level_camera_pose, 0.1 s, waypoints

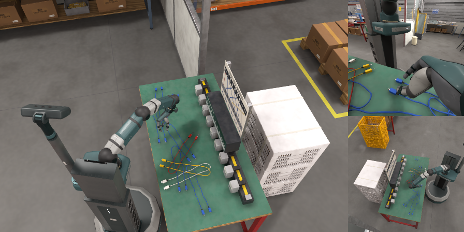R -111 1783 1226, 13 79 -59, -98 1 -21, 16, tips 15 25 124, 15 69 126, 6 44 75. Base. Camera 1874, -2 80 60, 100 2 0
R472946556513579441402501479016t500500500i500500500m500500500 B500500500

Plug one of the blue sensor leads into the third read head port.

R473954558513580441403500478016
